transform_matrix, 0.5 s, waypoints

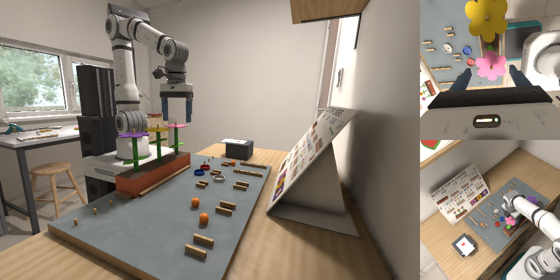R 357 -75 210, 0 -1 -100, -100 2 0, 88. Camera 748 -665 281, -39 90 -21, 91 40 2
matrix: -0.017 -1.000 0.004 0.357 -1.000 0.017 -0.007 -0.075 0.007 -0.004 -1.000 0.210; gripper: 0.088

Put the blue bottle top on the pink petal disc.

matrix: -0.230 -0.972 -0.042 0.439 -0.966 0.233 -0.110 -0.085 0.117 0.015 -0.993 0.221; gripper: 0.051
